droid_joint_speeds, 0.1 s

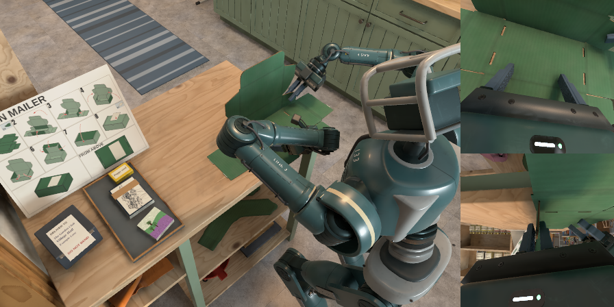R joints 87 57 -85 97 -52 54 -68, 505 -138 897, 13 79 -60, -98 1 -21, 11. L joints 110 12 -108 133 -127 93 -56, 387 13 868, 76 -2 -65, -3 -100 0, 90. Torso joints 244. Base. Camera -90 662 1761, 48 -41 -77, -67 -75 -2

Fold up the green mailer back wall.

[0.03, -0.64, -0.03, -1.28, 0.58, 1.18, 0.39, 0.83, -0.01, -0.01, -0.01, -0.01, 0.00, 0.00, 0.00, 0.18, 0.004, 0.000, 0.000, 0.00]
